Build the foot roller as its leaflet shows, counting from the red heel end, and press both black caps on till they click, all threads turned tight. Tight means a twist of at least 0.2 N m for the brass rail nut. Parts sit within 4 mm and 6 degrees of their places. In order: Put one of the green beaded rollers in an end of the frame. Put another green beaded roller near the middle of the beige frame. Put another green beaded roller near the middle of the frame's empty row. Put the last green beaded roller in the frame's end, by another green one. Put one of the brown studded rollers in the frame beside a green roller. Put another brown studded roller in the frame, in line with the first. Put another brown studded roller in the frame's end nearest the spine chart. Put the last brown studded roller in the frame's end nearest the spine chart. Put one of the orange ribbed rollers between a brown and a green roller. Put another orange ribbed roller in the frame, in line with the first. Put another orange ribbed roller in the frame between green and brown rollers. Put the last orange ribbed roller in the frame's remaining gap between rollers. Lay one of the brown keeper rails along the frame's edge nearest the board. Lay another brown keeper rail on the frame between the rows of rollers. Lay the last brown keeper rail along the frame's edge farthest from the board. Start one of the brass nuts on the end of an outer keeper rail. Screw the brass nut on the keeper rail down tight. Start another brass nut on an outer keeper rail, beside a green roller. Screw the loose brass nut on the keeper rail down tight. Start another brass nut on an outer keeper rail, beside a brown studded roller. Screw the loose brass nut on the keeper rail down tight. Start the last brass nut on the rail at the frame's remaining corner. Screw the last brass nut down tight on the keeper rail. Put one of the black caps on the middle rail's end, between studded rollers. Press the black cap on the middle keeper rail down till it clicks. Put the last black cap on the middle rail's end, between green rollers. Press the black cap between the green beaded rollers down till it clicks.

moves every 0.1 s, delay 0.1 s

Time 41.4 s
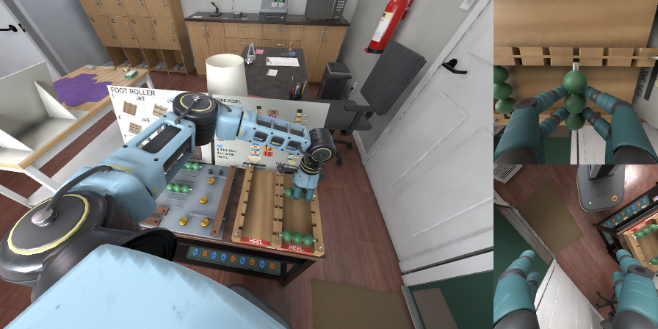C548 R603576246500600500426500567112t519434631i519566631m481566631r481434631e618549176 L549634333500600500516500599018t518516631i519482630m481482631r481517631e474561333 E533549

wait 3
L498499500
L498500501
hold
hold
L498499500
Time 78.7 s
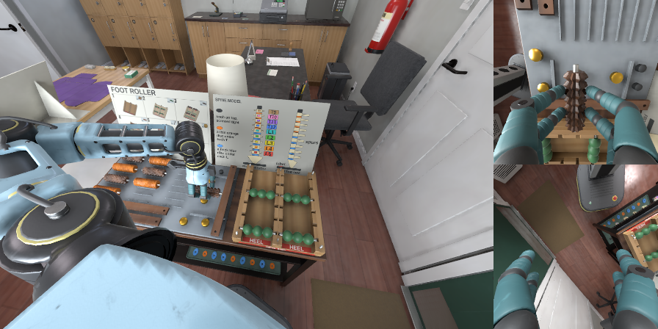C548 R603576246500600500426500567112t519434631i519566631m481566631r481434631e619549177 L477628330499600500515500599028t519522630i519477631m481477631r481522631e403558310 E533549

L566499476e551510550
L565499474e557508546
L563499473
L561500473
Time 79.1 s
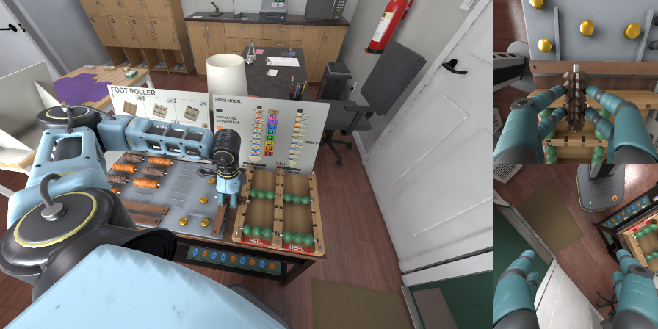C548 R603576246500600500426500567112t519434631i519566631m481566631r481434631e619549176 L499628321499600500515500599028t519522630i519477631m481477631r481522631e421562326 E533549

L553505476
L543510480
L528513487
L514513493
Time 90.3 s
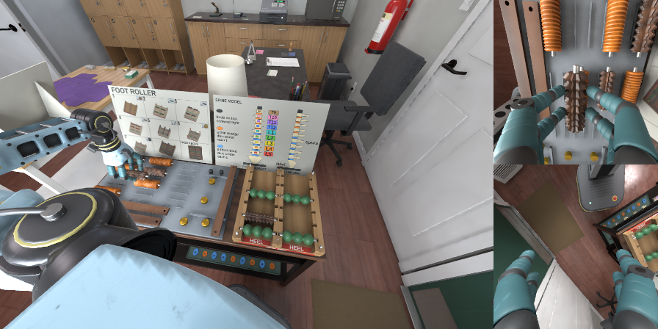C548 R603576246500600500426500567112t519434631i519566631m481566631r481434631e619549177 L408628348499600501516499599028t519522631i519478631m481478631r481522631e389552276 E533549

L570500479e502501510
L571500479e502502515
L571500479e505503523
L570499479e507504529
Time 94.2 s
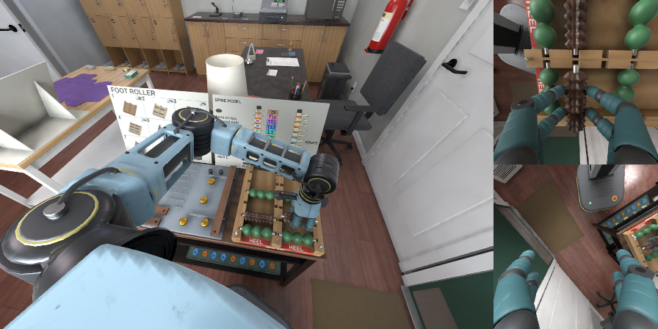C548 R603576246500600500426500567112t519434631i519566631m481566631r481434631e618549176 L544635310500600500516500599028t519522631i519478631m481478631r481522631e472570333 E533549

L499518500
L499515500
L499511500
L499507500
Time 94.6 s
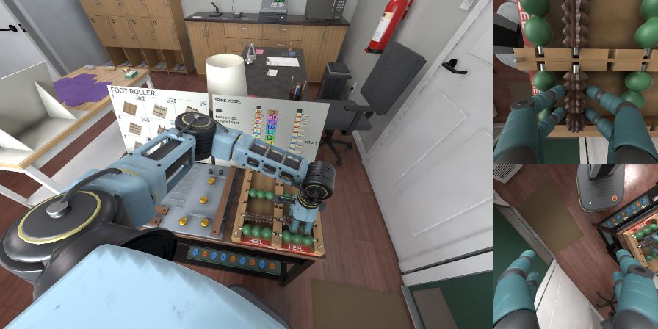C548 R603576246500600500426500567112t519434631i519566631m481566631r481434631e618549176 L544641310500600500516500599028t519522631i519478631m481478631r481522631e472572332 E533549

hold
hold
hold
hold
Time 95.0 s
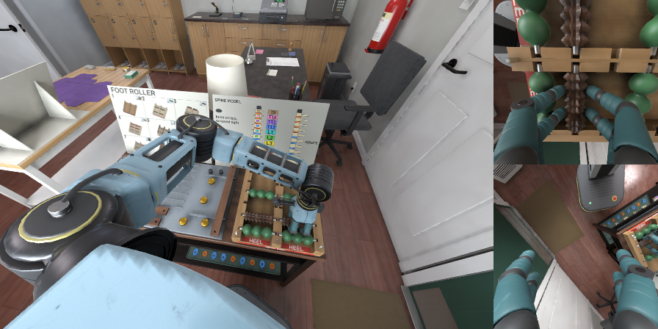C548 R603576246500600500426500567112t519434631i519566631m481566631r481434631e618549176 L544642310500600500516500599028t519522631i519478631m481478631r481522631e472573332 E533549

Lt500495499i500508498m500508498r500492498
Lt500500501i500499500m500501500r500499500
Lt500502500i500498500m500498500r500502500
L498498499t500502500i500498500m500498500r500502500
L498489499
L497478500i500499500m500499500r500501500
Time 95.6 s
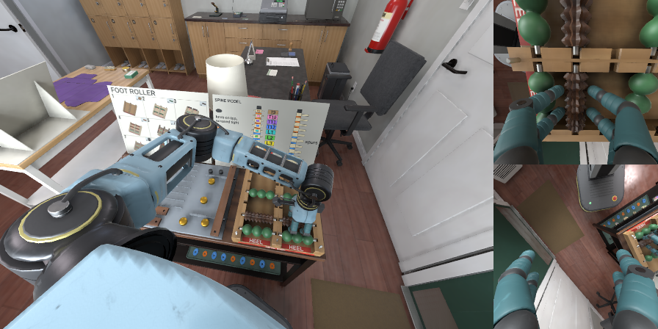C548 R603576246500600500426500567112t519434631i519566631m481566631r481434631e618549176 L544640310500600500515500599033t519525631i519475631m481475631r481525631e472572332 E533549

L488466504m500498500
L477462509t500501500i500499500
L460471516r500501500
L447484521
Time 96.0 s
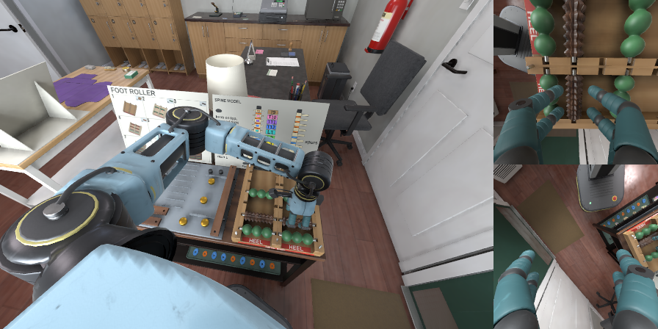C548 R603576246500600500426500567112t519434631i519566631m481566631r481434631e618549177 L535630314501600500515500599035t519526631i519475631m481474631r481525631e464567335 E533549

L438494524
L435498526
L434499526
L434500526
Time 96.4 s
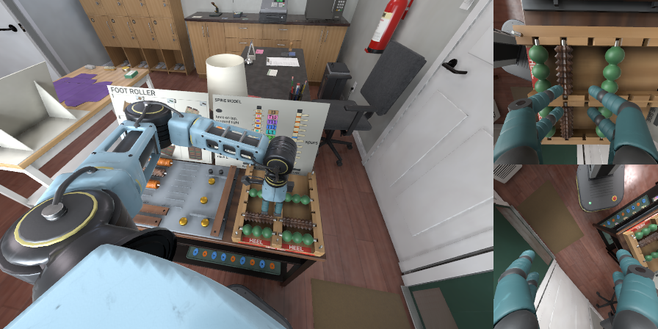C548 R603576246500600500426500567112t519434631i519566631m481566631r481434631e618549176 L517629321501600500516500599035t519526631i519475631m481474631r481526631e442565334 E533549

L434500526
L434500526
L434500525
L434500525
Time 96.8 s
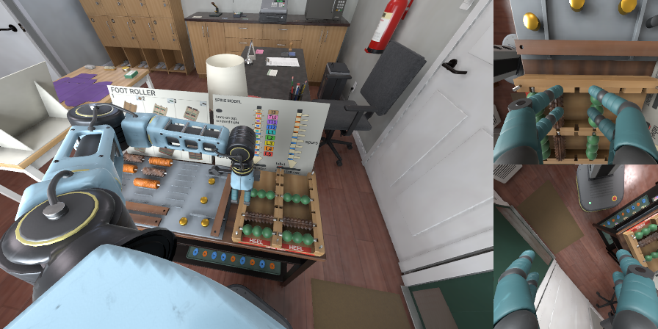C548 R603576246500600500426500567112t519434631i519566631m481566631r481434631e619549176 L493629331501600500516500599035t519526631i519475631m481474631r481526631e419562325 E533549

L434500526
L434500526
L434500525
L434500525
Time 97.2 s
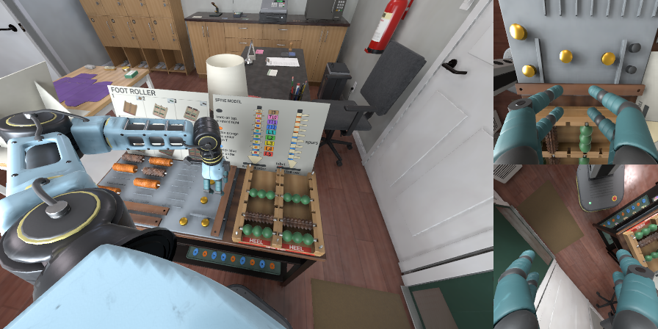C548 R603576246500600500426500567112t519434631i519566631m481566631r481434631e619549177 L474629339501600500516500599035t519526631i519475631m481474631r481526631e404558311 E533549

L435500526
L435499526e478494467
L435499525e482497470
L435499525e487499474
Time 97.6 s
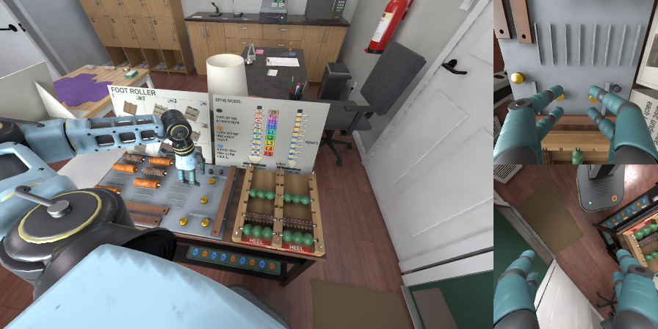C548 R603576246500600500426500567112t519434631i519566631m481566631r481434631e619549177 L449629349501600500516500599035t519526631i519475631m481474631r481526631e396555299 E533549

L436500525
L436500525
L436500525
L435499525
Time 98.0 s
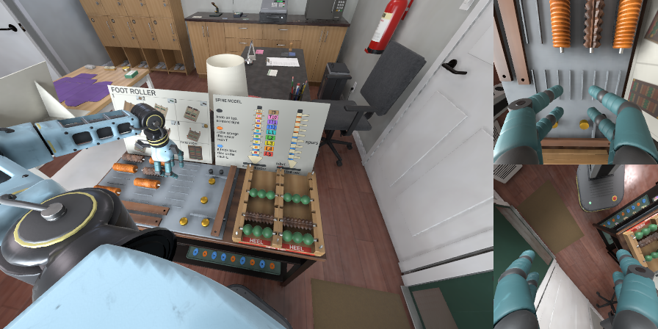C548 R603576246500600500426500567112t519434631i519566631m481566631r481434631e619549177 L427629358501600500516500599035t519526631i519475631m481474631r481526631e393555293 E533549

L435500525
L438502524e500504503
L449511520
L462519515
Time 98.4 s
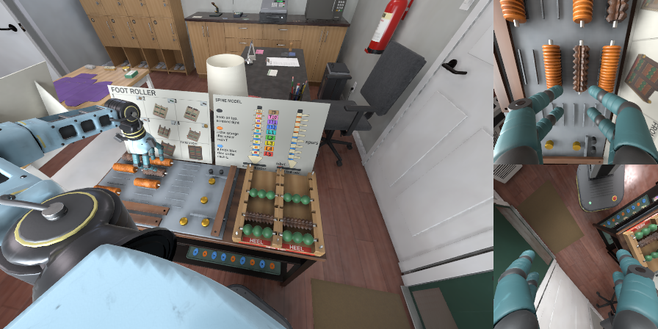C548 R603576246500600500426500567112t519434631i519566631m481566631r481434631e619549177 L409630365501600500516500599035t519526631i519475631m481474631r481526631e393555293 E533549

L477521509
L489517504
L497511501
hold
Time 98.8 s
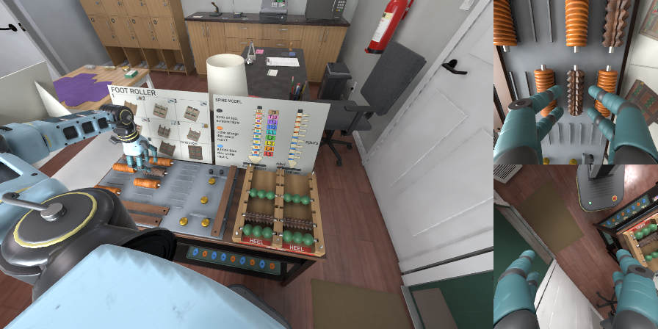C548 R603576246500600500426500567112t519434631i519566631m481566631r481434631e619549177 L403637368500600500516500599035t519526631i519474631m481474631r481526631e394556296 E533549

hold
L500500499
hold
hold
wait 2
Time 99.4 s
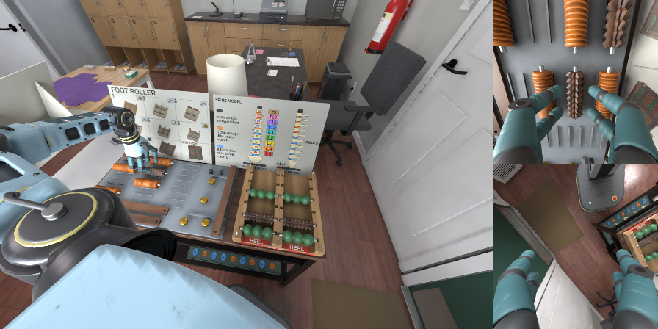C548 R603576246500600500426500567112t519434631i519566631m481566631r481434631e619549177 L403637368500600500516500599035t519526631i519474631m481474631r481526631e394556296 E533549

L501499498
L502499498
hold
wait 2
L503510498t500503500i500497500m500498500r500503500
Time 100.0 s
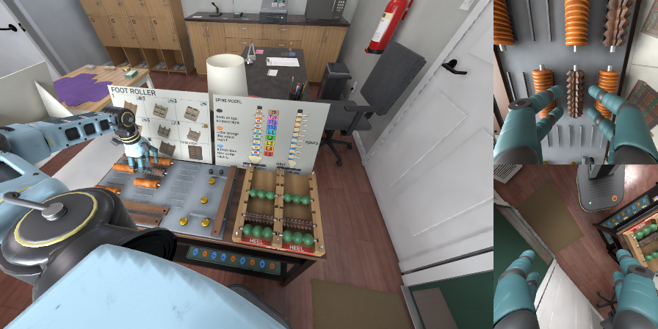C548 R603576246500600500426500567112t519434631i519566631m481566631r481434631e619549177 L404637368500600500516500599035t519526631i519474631m481474631r481526631e394556296 E533549

L505520498
L504524498
L502520498
L501512499
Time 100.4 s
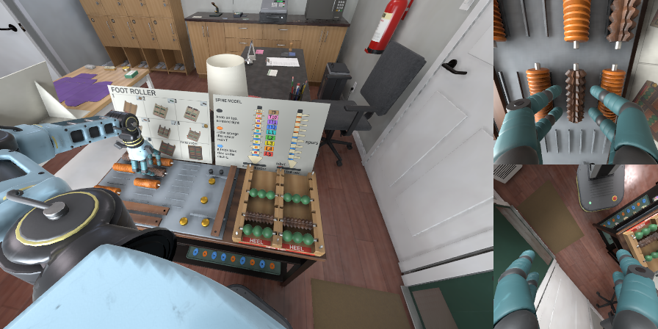C548 R603576246500600500426500567112t519434631i519566631m481566631r481434631e619549177 L405644367500600500516500599040t519528631i519472631m481472631r481528631e396557298 E533549

L500506499
L500502499
hold
hold
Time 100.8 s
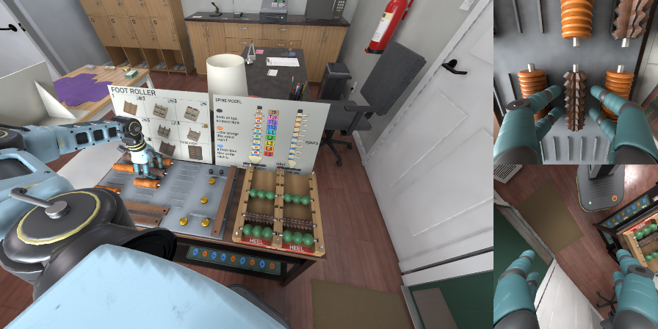C548 R603576246500600500426500567112t519434631i519566631m481566631r481434631e619549177 L405646367500600500516500599041t519529631i519472631m481472631r481529631e396557299 E533549

hold
Lt500495500i500505500m500506500r500495500
hold
Lt500495500i500505500m500506500r500495500
Lt500495500i500505500m500506500r500495500
